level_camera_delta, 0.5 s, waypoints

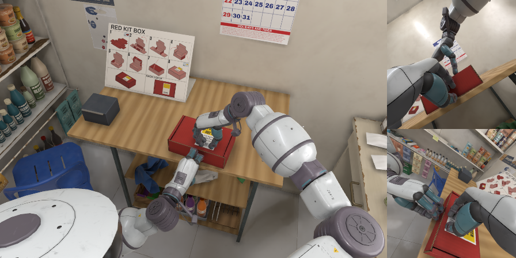R 64 812 706, -1 100 0, -91 -1 41, 16, tips 23 40 153, 30 77 155, 6 77 154. L 28 869 658, 31 54 79, -21 84 -49, 16, tips 21 -40 153, 30 -76 155, 6 -76 155. Base. Camera 1720, 1 72 69, 100 -2 0

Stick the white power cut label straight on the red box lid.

R505509512496500494507t504493501i500500500m500500500 L501501501500500500499t500501500i499500500m500500500 B500500499
